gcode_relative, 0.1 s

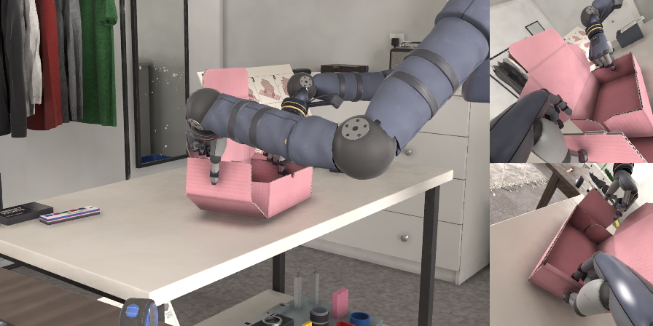R 534 -88 50, 1 3 -100, 10 99 3, 0, tips 15 42 123, 17 59 123, 7 46 60, -10 43 56, -22 42 51. L 579 188 117, 18 -35 -92, -42 82 -39, 42, tips 14 -7 124, 15 -84 125, 7 -44 74, -10 -40 66, -21 -39 59. Base. Camera -45 1423 413, 40 -89 -21, -91 -41 0

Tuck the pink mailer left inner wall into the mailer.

T1 G91 G1 X0.0 Y0.0 Z0.0 A0.0 B0.0 C0.0 S0.6
T2 G91 G1 X-0.6 Y-15.8 Z5.7 A0.0 B0.0 C0.0 S39.1
